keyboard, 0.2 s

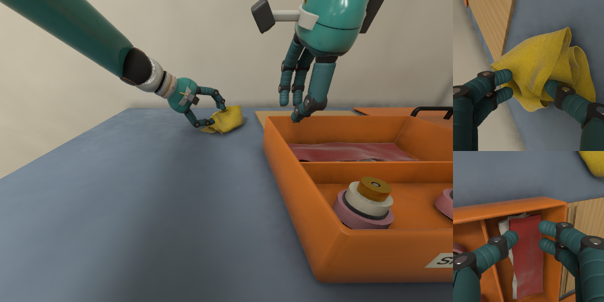R 111 71 273, 1 92 38, 0 -38 92, 23, tips 0 -21 145, 12 19 146, -12 19 146. L -35 157 500, 69 57 44, -49 82 -29, 36, tips 0 28 145, 12 -26 146, -12 -26 146. Base. Head 0 30. Camera 202, 0 50 87, 100 0 0

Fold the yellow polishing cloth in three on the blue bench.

R> x1 L> d4 r3 w1
